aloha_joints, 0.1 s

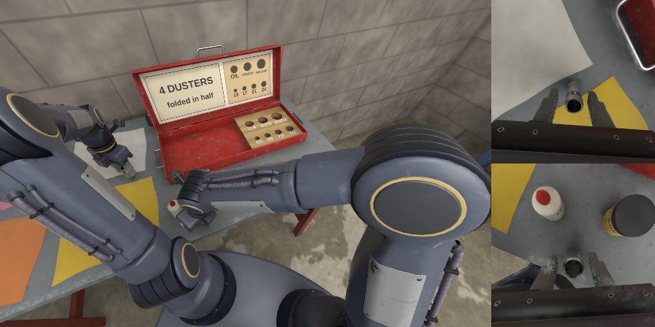R joints -57 44 18 102 -30 43 26, 218 217 46, 10 24 -97, 93 -38 1, 46. L joints 33 11 -18 97 -11 58 -46, 296 540 46, 0 0 -100, -1 -100 0, 44. Torso joints 384. Base. Camera 43 24 591, 59 18 -79, 29 -96 0
[0.576, 0.184, -0.320, 1.692, -0.195, 1.006, -0.811, 0.40, -0.998, 0.766, 0.320, 1.787, -0.528, 0.758, 0.453, 0.42, 0.384, 0.000, 0.000, 0.000]

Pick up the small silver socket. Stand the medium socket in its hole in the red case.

[0.576, 0.185, -0.320, 1.691, -0.195, 1.008, -0.810, 0.37, -0.998, 0.766, 0.321, 1.787, -0.528, 0.758, 0.453, 0.41, 0.384, 0.000, 0.000, -0.001]
